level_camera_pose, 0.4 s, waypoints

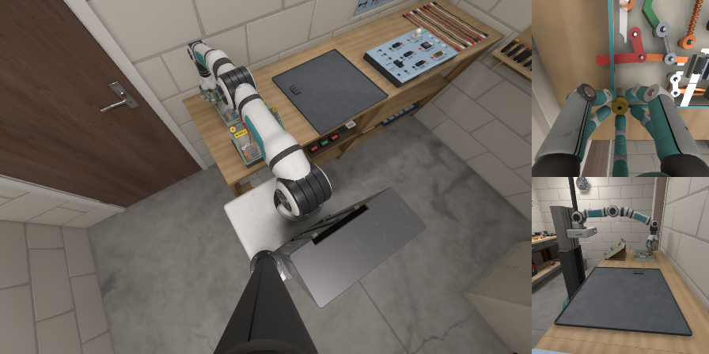R -288 765 773, 0 100 -1, -39 -1 -92, 32, tips 0 -24 146, 24 -8 146, 14 20 146, -14 20 147, -23 -7 146. Base. Camera 825, 0 93 36, 100 0 0
R428691443500600499461499408032t500500500i500500500m500500500r500500500l500500500 B500500500

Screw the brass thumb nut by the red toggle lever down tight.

R428691443500600500493500400018t500508500i494502500m497496500r505493500l507501500
